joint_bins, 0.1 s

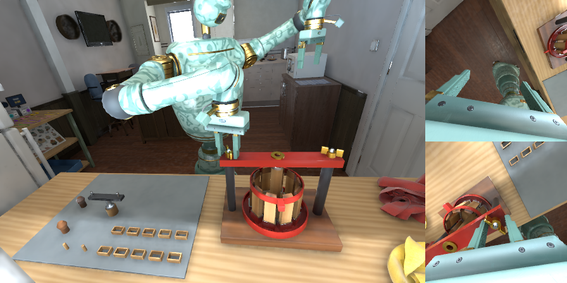R joints 83 49 -72 101 -140 125 70, 479 -261 258, 0 0 -100, -90 -44 0, 38. L joints 138 53 -109 111 158 -118 95, 398 256 427, 0 0 -100, 0 -100 0, 110. Torso joints 376. Base. Camera 841 -554 543, -73 49 -47, 59 80 -9

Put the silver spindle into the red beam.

133 128 127 128 129 132 126 88 128 128 128 128 128 128 128 255 128 128 128 128
